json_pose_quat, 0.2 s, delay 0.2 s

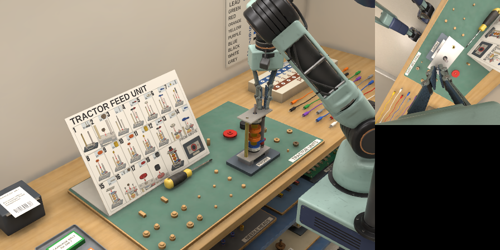R 419 -118 1011, 1 1 -100, 64 77 1, 9. Base. Camera -379 981 1748, 62 -60 -52, -71 -70 -4
{"arm": {"position": [0.419, -0.118, 1.011], "rotation": [0.002, 0.342, 0.940, 0.004], "gripper": 0.009}, "base": [0.000, 0.000, 0.000]}

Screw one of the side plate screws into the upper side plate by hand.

{"arm": {"position": [0.419, -0.119, 1.010], "gripper": 0.024}}
